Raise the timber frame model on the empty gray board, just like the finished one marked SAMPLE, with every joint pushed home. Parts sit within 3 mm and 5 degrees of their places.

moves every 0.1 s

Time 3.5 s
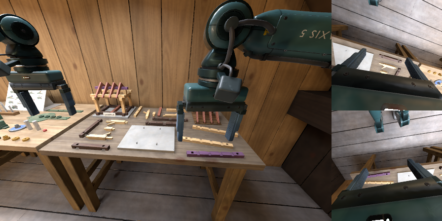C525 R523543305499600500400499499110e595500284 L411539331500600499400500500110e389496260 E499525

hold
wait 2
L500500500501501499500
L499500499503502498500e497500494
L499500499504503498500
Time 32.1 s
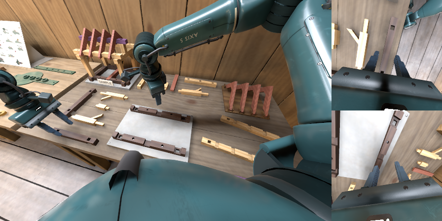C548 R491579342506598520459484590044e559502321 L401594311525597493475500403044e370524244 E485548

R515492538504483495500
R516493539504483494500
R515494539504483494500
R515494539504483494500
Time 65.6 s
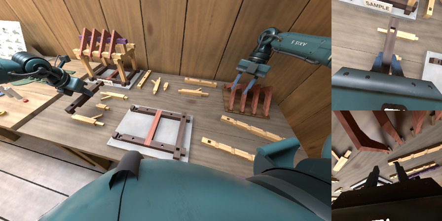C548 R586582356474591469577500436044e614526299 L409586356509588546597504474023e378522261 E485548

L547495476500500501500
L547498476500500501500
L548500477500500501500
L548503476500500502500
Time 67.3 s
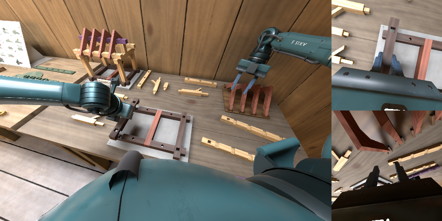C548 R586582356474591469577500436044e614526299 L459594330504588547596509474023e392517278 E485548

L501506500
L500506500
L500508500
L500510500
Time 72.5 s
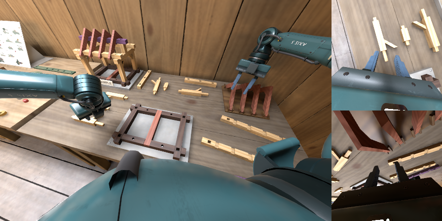C548 R586582356474591469577500436044e614526299 L423592328454584528565511575044e391514275 E485548

L480505504507483506500
L480505504507483506500
L481506504507484506500
L482507504508485506500
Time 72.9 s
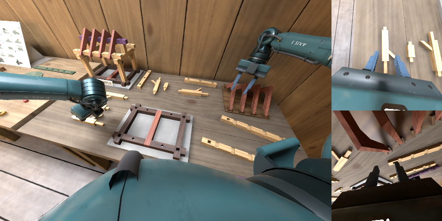C548 R586582356474591469577500436044e614526299 L415594329441577523543507590044e393517278 E485548

L484507503508487506500
L488506502506490504500
L493504501504493503500
L497502500502497502500
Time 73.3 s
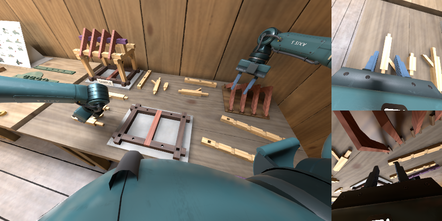C548 R586582356474591469577500436044e614526299 L409597331433572520529501596044e394520280 E485548

hold
L500500500
hold
L499501501
L495505502
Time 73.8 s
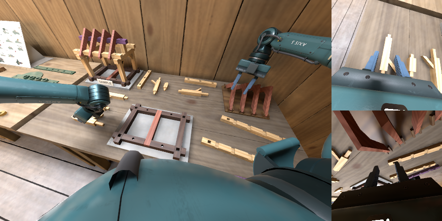C548 R586582356474591469577500436044e614526299 L409597331432571520528500596044e394520281 E485548

L490511503
L484518505
L481522506e490518495
L483520505e490520495
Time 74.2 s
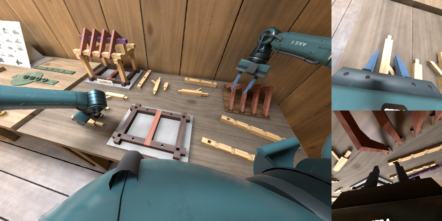C548 R586582356474591469577500436044e614526299 L402605333432571519528500596044e392525280 E485548

L487514504e493513496
L493507502e497504498
Le499501499
hold
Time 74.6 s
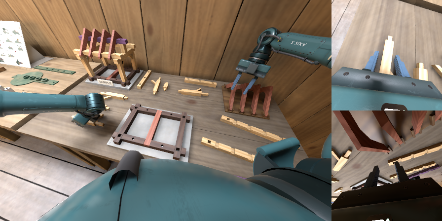C548 R586582356474591469577500436044e614526299 L399608334432571520528500596044e391529279 E485548

L500499500500500500460
L500500501500500499460
L500501501500500499462
L500501500500500500500
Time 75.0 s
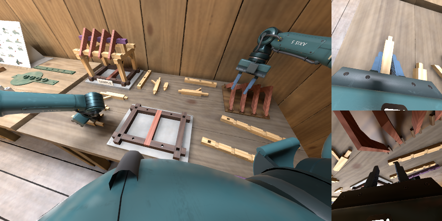C548 R586582356474591469577500436044e614526299 L399608334433571520528500596024e390529279 E485548

hold
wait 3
L500496500
L500490499
L503479499499500496500
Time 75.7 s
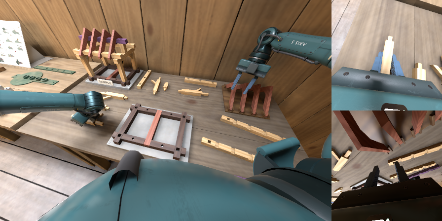C548 R586582356474591469577500436044e614526299 L399606334432571520528500596023e390528278 E485548

L509472497498500492500
L520470493497500488500e493480488
L530472489496500485500
L538475487496500483500
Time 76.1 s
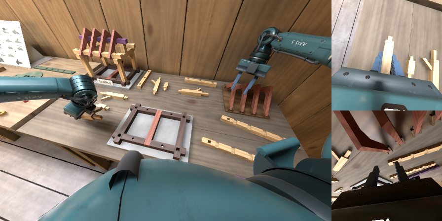C548 R586582356474591469577500436044e614526299 L407594331445582517528499596023e387520273 E485548

L543480485495499482500
L546484484495499482500
L548486483495500482500
L548488482495500482500
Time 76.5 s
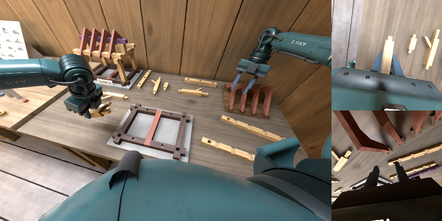C548 R586582356474591469577500436044e614526299 L426586324468594510527499596023e386518272 E485548

L549490482495500482500e503498503
L550491483495500482500e505499505
L551491482495500482500e505502506
L550493482495500482500e504505506
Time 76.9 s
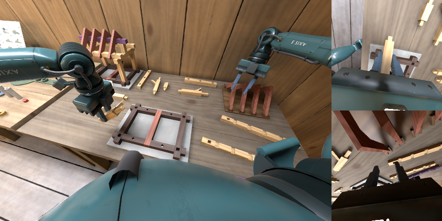C548 R586582356474591469577500436044e614526299 L445582317491599504527499596023e388518274 E485548

L550494482495499482500
L551495482494499481500
L550495482495500481500
L551496482495500482500
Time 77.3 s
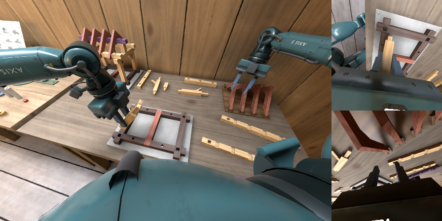C548 R586582356474591469577500436044e614526299 L469579308521598495526499596023e390522277 E485548

L550497482495500482500
L550497482495500482500
L550498482495500482500
L550500483495500482500
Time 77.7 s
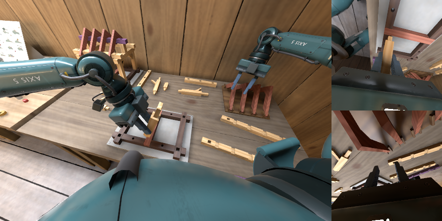C548 R586582356474591469577500436044e614526299 L491577300545589488526500596023e395528282 E485548

L549502483495500482500
L542505485495499484500
L534508488496499486500
L523509492498500490500
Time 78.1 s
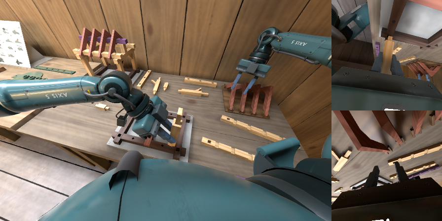C548 R586582356474591469577500436044e614526299 L509579293564574482526501597023e400538287 E485548

L512508495499500494500
L505505498
L501502499500500499500
L500500500
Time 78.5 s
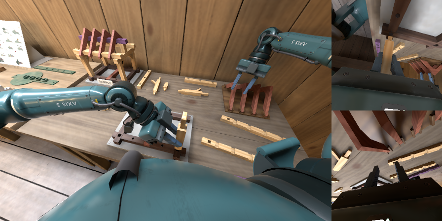C548 R586582356474591469577500436044e614526299 L512581292568571482526500597023e401542287 E485548

hold
hold
L501503501
L501507501
L501510501500499499500
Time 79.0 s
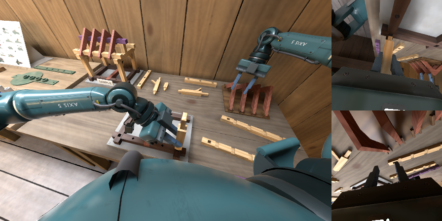C548 R586582356474591469577500436044e614526299 L512582292569570482526500597023e401542287 E485548

L500512501
L500513500
L500513500
L500510500
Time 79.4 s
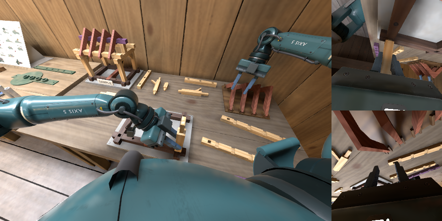C548 R586582356474591469577500436044e614526299 L512587292569570482525500597023e401545287 E485548

L500509500
L500504500
L500504500
hold
hold
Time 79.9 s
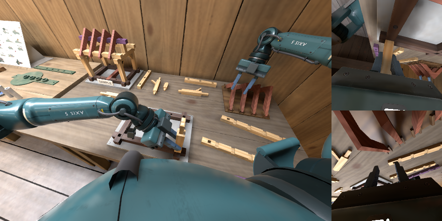C548 R586582356474591469577500436044e614526299 L512589292570569482525500597023e401546287 E485548

L500502500500500501515
L500501500
L501499500
hold
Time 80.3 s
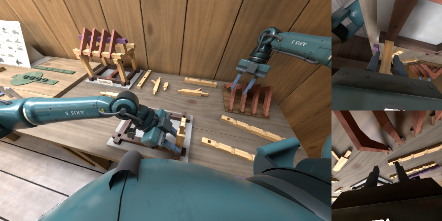C548 R586582356474591469577500436044e614526299 L512589292569570482525500597038e401546287 E485548

hold
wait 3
L496497501
L491492502
L482483505
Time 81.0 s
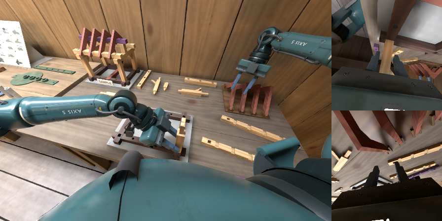C548 R586582356474591469577500436044e614526299 L511587292569570482525500597038e400545286 E485548

L472476508500499501500
L462477510500498502500
L456482512500497503506
L451487514500496503500
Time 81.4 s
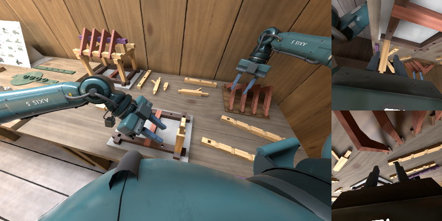C548 R586582356474591469577500436044e614526299 L495578297568572485522500598040e389540277 E485548

L449491515500495504500
L449494515500495504500
L449495515500496504500
L449496515500496503500
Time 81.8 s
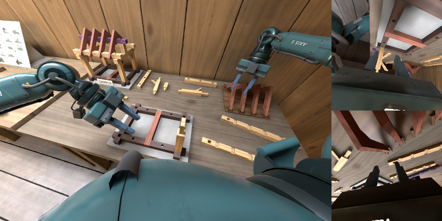C548 R586582356474591469577500436044e614526299 L473575303565576489515501599044e378538264 E485548

L448498515500495503500
L447500515500495504500
L448501515501496504500
L448504515501495504500e491496480
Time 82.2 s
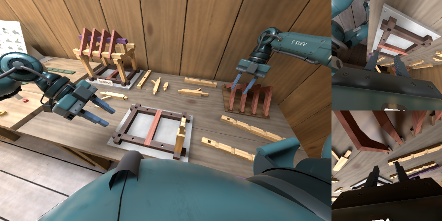C548 R586582356474591469577500436044e614526299 L451574310561579494508501600044e372538253 E485548

L451507514501495504500
L460510512501496503500
L469513509500497502500
L481513506500498502500
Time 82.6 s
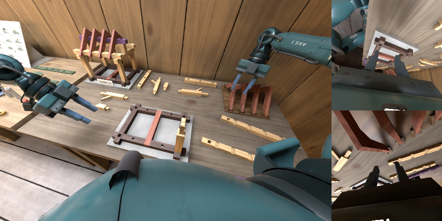C548 R586582356474591469577500436044e614526299 L433578315559581499502500600044e370538248 E485548

L490510503
L496506501500499501500
hold
hold
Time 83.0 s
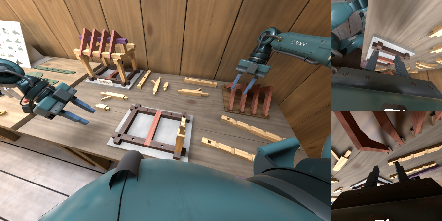C548 R586582356474591469577500436044e614526299 L430581316557582500501500600044e370539247 E485548

hold
B501502504
B504508518
B508516536
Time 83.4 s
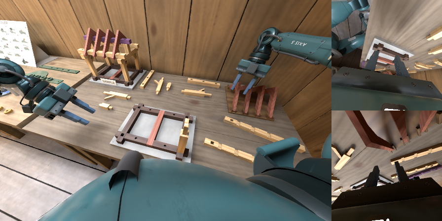C548 R586582356473591469577501436044e615526298 L430581316557582500501500600044e370539249 E485548

B512523551
B514526560
B514527561
B513524554
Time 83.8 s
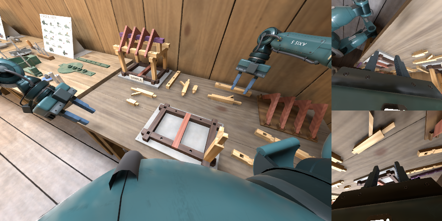C548 R586582356474591469577500436044e614526299 L430581316557582500501500600044e370539247 E485548

B510518542
R501500500500501500500 B505510525
B503505512
B505505516
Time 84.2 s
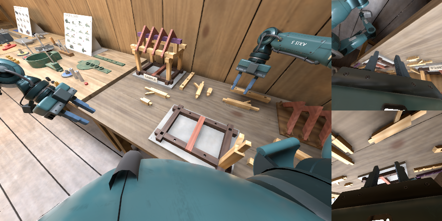C548 R586582356473591469576500435044e614526299 L430581316557582500501500600044e370539248 E485548

B511511532
B517518550
B521522559
R499500500 B521523560
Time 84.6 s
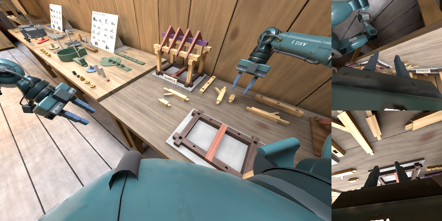C548 R586582356473591469576500435044e617526296 L430581316557582500501500600044e372539249 E485548

B519521555
B514516543
B508508525
hold
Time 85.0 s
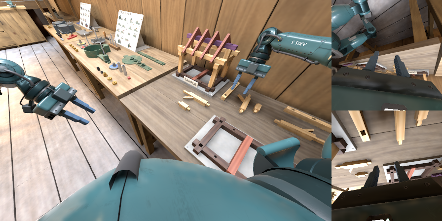C548 R586582356474591469576500435044e615526299 L430581316558582500501500600044e370539247 E485548

hold
hold
hold
hold
hold
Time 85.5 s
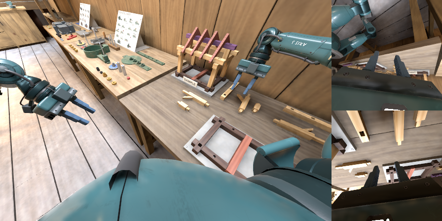C548 R586582356474591469576500435044e614526299 L430581316557582500501500600044e370539247 E485548

E499500
E485500
E462500
E443500
E442500
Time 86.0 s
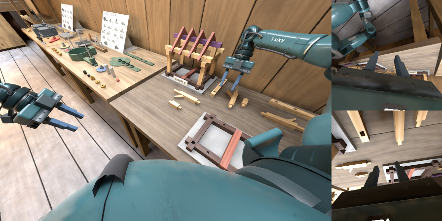C548 R570582366478591466584500445044e605526313 L420581307557582507488500599044e369539231 E478548

hold
hold
hold
hold
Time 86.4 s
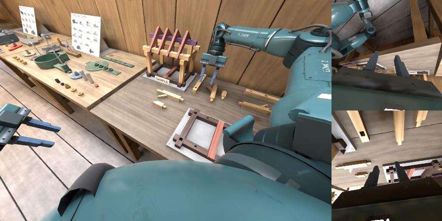C548 R551582374482591463590500457044e593526326 L411581296555582514475500597044e370539214 E470548

hold
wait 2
R504501503
R510503506
R520506512
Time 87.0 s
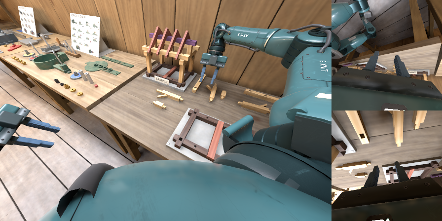C548 R553582375482591463590500457044e593526327 L411581295555582514475500597044e370539213 E470548

R530509518
R535513521
R534516519
R527518514
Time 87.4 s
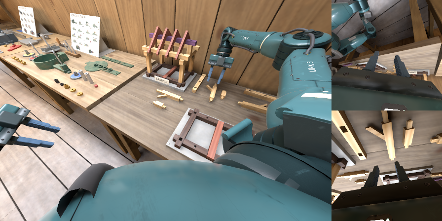C548 R565587383482591463590500457044e588529330 L411581295555582514475500597044e370539213 E470548

R518518508
R509515503
R504511500
hold
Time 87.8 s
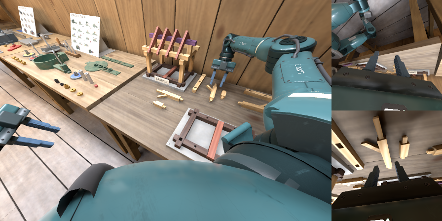C548 R572594385482591463590500457044e586532331 L411581295555582514475500597044e370539213 E470548

R501502500
hold
hold
R498506498
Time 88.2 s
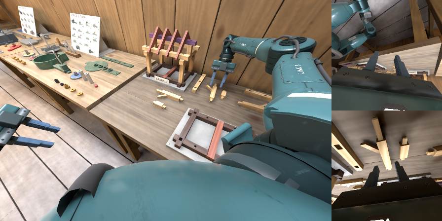C548 R572595385482591463590500457044e587532331 L411581295555582514475500597044e370539213 E470548

R497513494500501500500
R496522491
R495527489
R495524490501500500500
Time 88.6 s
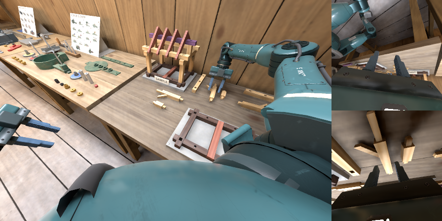C548 R570603382482591463590500456044e589535330 L411581295555582514475500597044e370539213 E470548

R497517492
R499508496
hold
R500500500
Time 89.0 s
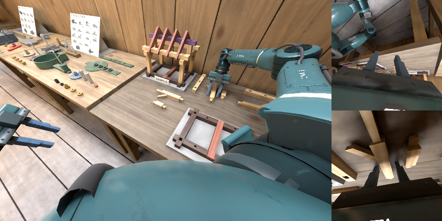C548 R570608380482592464590500456044e591536328 L411581295555582514475500597044e370539213 E470548

R500500500500500500460
R500501500500500500460
R500501500500500500460
hold
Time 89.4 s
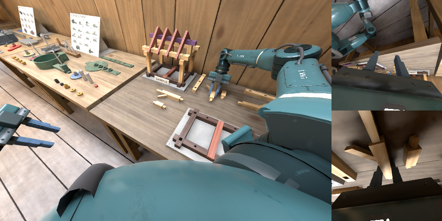C548 R570608380482592464590500456024e591536328 L411581295555582514475500597044e370539213 E470548

hold
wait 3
R499495500
R499490499
R497484498500498502500
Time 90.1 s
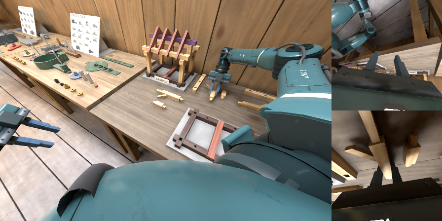C548 R570606380482592464590500456023e592535328 L411581295555582514475500597044e370539213 E470548

R492481496501495505500
R483480492502492508500e509491492
R476481487503489510500
R470483485504487512500
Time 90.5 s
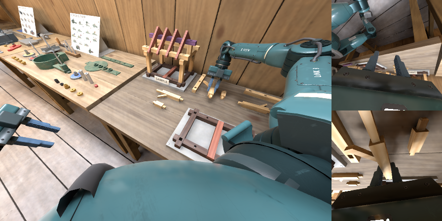C548 R563598376477591465594511467023e596532325 L411581295555582514475500597044e370539213 E470548

R468485484504487512500
R468486483504487512500
R467486483505487513500
R466486483506487513500
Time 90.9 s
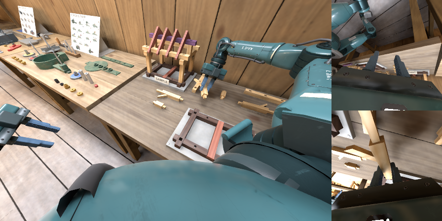C548 R549591369467588465595530488023e600532321 L411581295555582514475500597044e370539213 E470548

R467487483506488512500
R467488483506488512500
R467488482506487513500
R467488483507488512500
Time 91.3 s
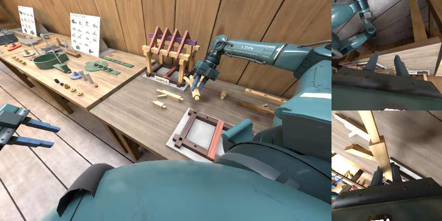C548 R534586361458585467588547509023e602532319 L411581295555582514475500597044e370539213 E470548

R466488483507488512500
R466488483508488512500
R467489482508488512500e499495500
R467489482508489512500
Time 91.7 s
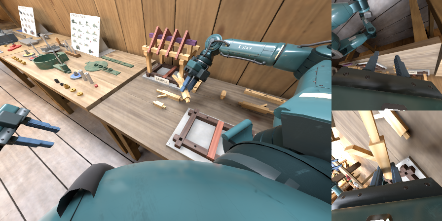C548 R519581354450580468575559531023e602532319 L411581295555582514475500597044e370539213 E470548

R466488483509489512500
R466489483509488512500
R467489483509489512500
R467490483510490512500
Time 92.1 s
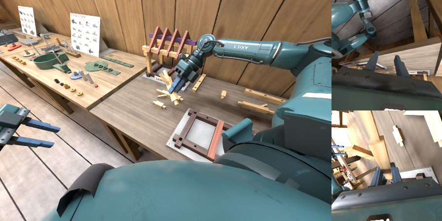C548 R506577347442576469559565549023e600531321 L411581295555582514475500597044e370539213 E470548

R466490482510489512500
R466490482510489512500
R467490483511490512500
R467490483511491511500
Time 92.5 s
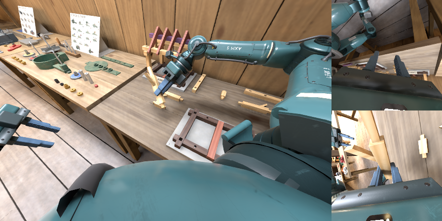C548 R490572339433569471535564569023e596531325 L411581295555582514475500597044e370539213 E470548

R467490483511491511500e486496510
R466490482512491512500e485495510
R466490482512491512500e482496511
R467491483512491511500
